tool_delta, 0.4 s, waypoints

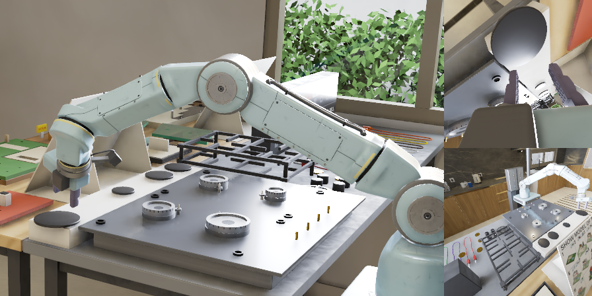R -291 486 1491, -11 90 43, -74 -36 56, 47. Base. Camera 585, 1 23 97, 100 -5 0

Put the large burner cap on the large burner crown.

R530496484461488542484 B500500500
